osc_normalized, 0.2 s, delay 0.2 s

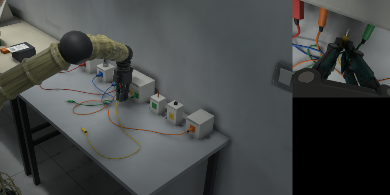R 784 -245 49, -6 -1 -100, 9 -100 1, 11. Base. Camera -80 -1534 1005, 53 67 -53, 79 -61 2

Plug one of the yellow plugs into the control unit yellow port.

[0.035, 0.024, 0.031, -0.001, 0.031, -0.015, 1.00, 0.000, 0.000, 0.000]
